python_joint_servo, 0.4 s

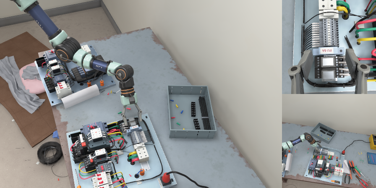R joints -48 29 62 -29 -68 -127, 480 381 861, 60 0 -80, 1 -100 1, 59. Torso joints 325. Base. Camera 1247 176 1943, -63 20 -75, 29 96 1
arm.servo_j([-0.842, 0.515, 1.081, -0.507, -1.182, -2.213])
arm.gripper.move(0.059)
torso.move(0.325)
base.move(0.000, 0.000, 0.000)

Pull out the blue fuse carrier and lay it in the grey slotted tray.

arm.servo_j([-0.819, 0.571, 0.885, -0.530, -1.046, -2.160])
arm.gripper.move(0.055)
